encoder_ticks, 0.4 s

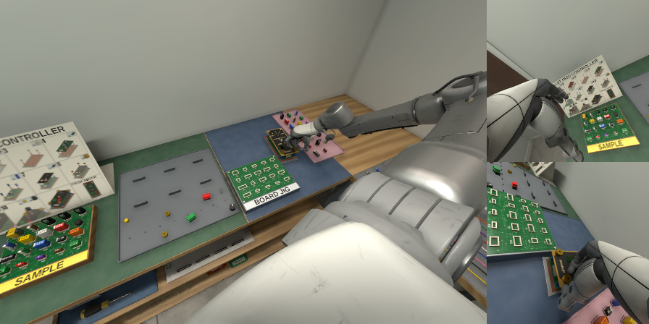R joints -20 97 -27 89 -19 26 89, 419 -618 59, 0 -1 -100, 89 46 0, 14, tips 16 29 122, 18 72 124, 7 47 80, -11 43 71. L joints 52 73 -16 126 73 -99 54, 578 344 418, 0 0 -100, -100 0 0, 104, tips 9 10 133, 25 -112 135, 6 -113 135, -11 -113 131. Torso joints 823. Base. Head -39 48. Camera 113 -51 640, 51 -42 -75, -63 -77 0
1820,3147,1737,3061,1832,2345,3065,14,16,29,122,18,72,124,7,47,80,-11,43,71,2637,2883,1863,3485,2878,917,2661,104,9,10,133,25,-112,135,6,-113,135,-11,-113,131,823,0,0,2048,1601,2598

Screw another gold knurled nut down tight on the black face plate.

2159,3029,1578,2780,1583,2885,2750,14,16,29,122,17,72,124,7,47,80,-11,43,71,2639,2883,1863,3484,2880,916,2660,104,9,10,133,25,-112,135,6,-113,135,-11,-113,131,822,0,0,2048,1602,2598
